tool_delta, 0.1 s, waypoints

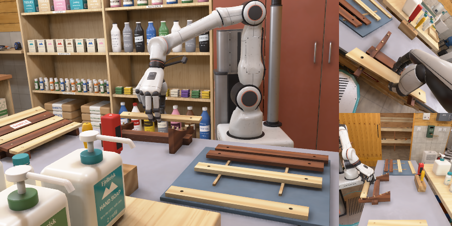R -62 399 1444, 5 99 12, -35 13 -93, 38, tips 22 36 176, 34 95 178, 9 95 178, -15 61 80, -31 59 72. Base. Camera 483, -1 26 96, 100 4 0

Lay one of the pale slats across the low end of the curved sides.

R488487516500500500486t502528492i498486496m499486495r500500500l501499500 B500500500
